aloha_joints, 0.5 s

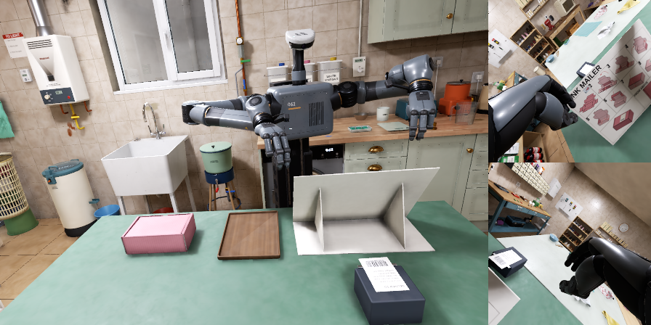R joints 41 92 -41 128 35 -52 72, 616 -270 332, 43 -1 -90, 90 0 43, 30, tips 17 24 123, 26 71 125, 6 70 124, -13 40 67. L joints 61 81 -41 122 84 -69 30, 565 186 338, -1 0 -100, -88 47 1, 9, tips 17 -34 124, 25 -60 124, 6 -60 125, -13 -40 66. Torso joints 722. Base. Camera 1311 -466 614, -93 12 -35, 17 98 -10
[1.063, 1.413, -0.713, 2.125, 1.468, -1.209, 0.515, 0.10, 0.017, -0.034, 0.124, 0.025, -0.060, 0.124, 0.006, -0.060, 0.125, -0.013, -0.040, 0.066, 0.715, 1.605, -0.708, 2.242, 0.618, -0.901, 1.259, 0.31, 0.017, 0.024, 0.123, 0.026, 0.071, 0.125, 0.006, 0.070, 0.124, -0.013, 0.040, 0.067, 0.722, 0.000, 0.000, 0.000]

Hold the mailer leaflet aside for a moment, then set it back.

[1.060, 1.418, -0.710, 2.126, 1.472, -1.207, 0.513, 0.10, 0.017, -0.034, 0.124, 0.025, -0.060, 0.124, 0.006, -0.060, 0.125, -0.013, -0.040, 0.066, 0.716, 1.605, -0.707, 2.241, 0.624, -0.893, 1.252, 0.31, 0.017, 0.024, 0.124, 0.026, 0.070, 0.125, 0.006, 0.070, 0.125, -0.013, 0.040, 0.066, 0.722, 0.000, 0.000, -0.015]
